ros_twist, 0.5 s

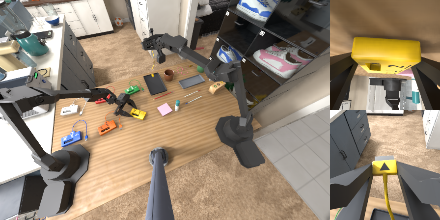R 626 -47 277, 81 39 -44, 42 -91 -1, 25. L 304 112 18, -38 -65 -66, 86 -50 0, 55. Camera -93 -13 653, 51 -10 -86, -20 -98 0

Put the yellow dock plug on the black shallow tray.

right_twist: {linear: {x: 0.025, y: 0.014, z: -0.060}, angular: {x: 0.00, y: 0.02, z: -0.06}}
right_gripper: {position: 0.015}
left_twist: {linear: {x: -0.001, y: 0.006, z: -0.006}, angular: {x: 0.06, y: -0.01, z: -0.01}}
left_gripper: {position: 0.066}
